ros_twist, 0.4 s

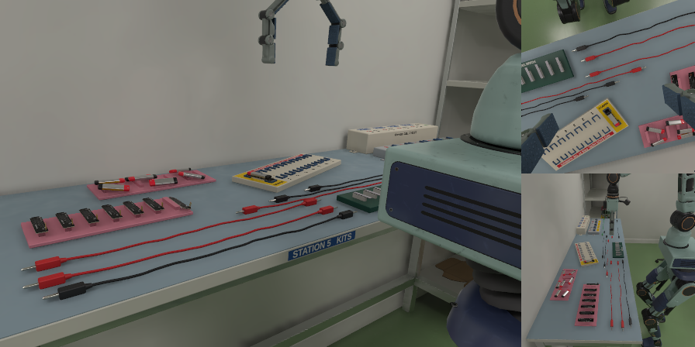R 433 -1 282, 0 0 -100, 0 100 0, 138. Base. Camera -150 487 284, 79 -55 -27, -56 -83 4

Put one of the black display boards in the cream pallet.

twist: {linear: {x: 0.000, y: 0.000, z: 0.000}, angular: {x: 0.00, y: 0.00, z: 0.00}}
gripper: {position: 0.138}
cmd_vel: {linear: {x: 0.149, y: -0.011}, angular: {z: 0.104}}
